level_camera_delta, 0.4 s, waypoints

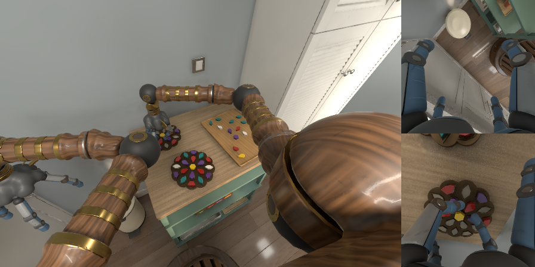R -226 653 599, 0 100 0, -100 0 7, 29, tips 0 -24 179, 143 0 160, 0 24 179, -142 0 161. L -579 590 225, 0 100 0, 85 0 53, 195, tips 0 110 179, 110 0 179, 0 -110 179, -110 0 179. Base. Head -32 46. Camera 709, 0 72 69, 100 0 0

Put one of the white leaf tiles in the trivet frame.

R655493521500476500499t500501500i503500497m500500500r496500496 L500500500 B500500500
